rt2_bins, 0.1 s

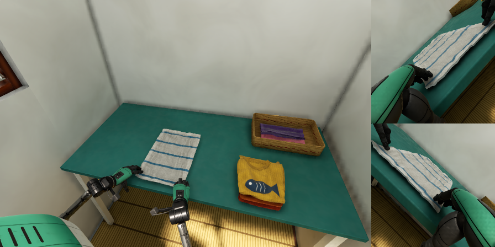R 600 -134 800, 35 11 -93, 88 30 37, 96, tips 15 -12 123, 21 106 124, 4 106 125, -13 107 122, -28 101 104. L 609 124 800, 36 -11 -93, -88 29 -38, 96, tips 15 12 123, 21 -106 124, 4 -106 125, -13 -107 122, -28 -102 103. Base. Camera 146 -350 1651, 74 26 -62, 31 -95 -4

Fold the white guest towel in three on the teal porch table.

0 129 128 126 128 128 128 0 128 128 128 128 128 128 128 128 128 128 128 128 128 128 128 127 128 126 128 128 128 0 128 128 128 128 128 128 128 128 128 128 128 128 128 128 128 128 128 128
